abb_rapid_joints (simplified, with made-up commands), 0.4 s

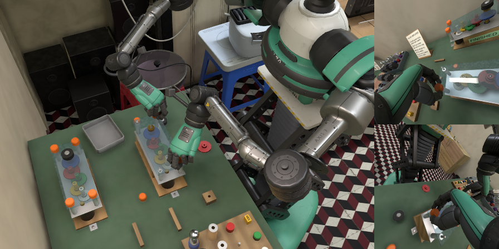R joints 75 48 -85 86 116 -82 -96, 427 -168 144, 0 0 -100, -63 78 0, 16, tips 15 31 124, 24 60 126, 6 62 125, -10 43 57, -22 42 51. L joints 73 25 -93 111 38 -104 118, 426 37 144, -1 -1 -100, -83 -55 1, 15, tips 15 -32 124, 24 -63 125, 6 -61 124, -10 -43 56, -22 -41 51. Torso joints 325. Base. Camera 664 627 1085, -26 -58 -77, -91 41 0
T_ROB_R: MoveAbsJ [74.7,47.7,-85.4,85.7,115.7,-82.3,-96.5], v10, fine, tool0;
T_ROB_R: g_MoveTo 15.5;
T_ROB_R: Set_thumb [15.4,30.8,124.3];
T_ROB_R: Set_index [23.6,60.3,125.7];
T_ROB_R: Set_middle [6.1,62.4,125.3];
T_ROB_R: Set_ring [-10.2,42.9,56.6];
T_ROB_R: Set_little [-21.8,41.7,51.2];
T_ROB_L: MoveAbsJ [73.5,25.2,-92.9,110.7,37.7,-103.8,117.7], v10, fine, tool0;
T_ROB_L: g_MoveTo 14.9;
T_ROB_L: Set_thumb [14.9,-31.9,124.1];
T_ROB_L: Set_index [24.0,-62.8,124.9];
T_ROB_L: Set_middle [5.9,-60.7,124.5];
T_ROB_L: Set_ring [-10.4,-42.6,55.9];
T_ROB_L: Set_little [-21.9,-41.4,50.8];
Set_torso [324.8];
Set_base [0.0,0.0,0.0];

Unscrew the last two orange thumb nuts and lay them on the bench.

T_ROB_R: MoveAbsJ [77.0,39.7,-87.2,78.6,113.5,-95.0,-113.0], v80, fine, tool0;
T_ROB_R: g_MoveTo 1.0;
T_ROB_R: Set_thumb [15.6,39.8,121.3];
T_ROB_R: Set_index [22.3,53.6,123.5];
T_ROB_R: Set_middle [6.1,58.1,123.3];
T_ROB_R: Set_ring [-10.4,43.1,56.5];
T_ROB_R: Set_little [-21.5,41.6,50.9];
T_ROB_L: MoveAbsJ [75.5,17.5,-93.2,100.9,47.8,-113.3,136.7], v100, fine, tool0;
T_ROB_L: g_MoveTo 0.0;
T_ROB_L: Set_thumb [17.1,-48.2,118.6];
T_ROB_L: Set_index [22.0,-54.8,122.9];
T_ROB_L: Set_middle [5.9,-55.7,122.5];
T_ROB_L: Set_ring [-10.6,-42.5,56.2];
T_ROB_L: Set_little [-21.5,-41.5,50.7];
Set_base [0.2,0.0,0.0];
